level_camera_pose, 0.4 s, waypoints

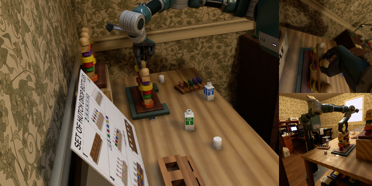R -29 392 1033, -4 100 0, 37 2 93, 24, tips 15 26 124, 24 65 126, 6 65 125, -10 43 56, -22 42 51. Base. Camera 572, -5 45 89, 100 10 0
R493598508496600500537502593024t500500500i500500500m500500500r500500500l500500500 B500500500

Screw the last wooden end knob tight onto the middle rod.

R493598508496600500527501596026t500498500i500501500m500502500
